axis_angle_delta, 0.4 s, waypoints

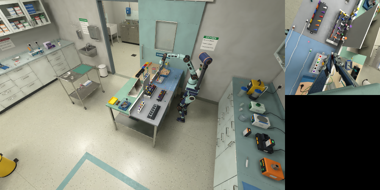R 625 132 1215, 21 21 -96, 74 61 29, 10. Base. Camera 48 2000 2427, 32 -65 -69, -90 -43 -2

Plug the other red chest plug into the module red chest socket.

position: 2.3 -3.7 -2.7; rotation: -0.67 -0.50 0.55 18.0; gripper: 0.0
base: 0.0 0.0 0.0
